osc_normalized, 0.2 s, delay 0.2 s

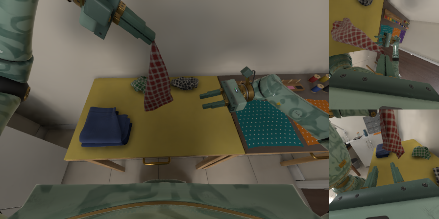R 426 -149 934, -8 96 -27, 100 8 -1, 35. L 440 35 1161, 1 -77 -64, 0 -64 77, 1. Base. Head 0 58. Camera 156 0 1306, 53 0 -85, 0 -100 0

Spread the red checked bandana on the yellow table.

[0.047, 0.132, -0.002, 0.112, 0.013, 0.112, 0.54, 0.000, 0.000, 0.000, 0.000, 0.000, 0.000, 1.00, 0.000, 0.000, 0.000, 0.000, 0.000]
